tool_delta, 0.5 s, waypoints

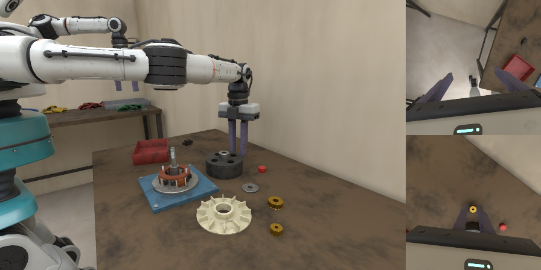R 110 267 673, 0 100 0, 79 0 -61, 28. L -351 53 969, 0 100 0, 78 0 -63, 128. Base. Camera 292, -1 29 96, 100 5 0

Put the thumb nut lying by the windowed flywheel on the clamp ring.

R500500510500500499472 L500500500 B500500500
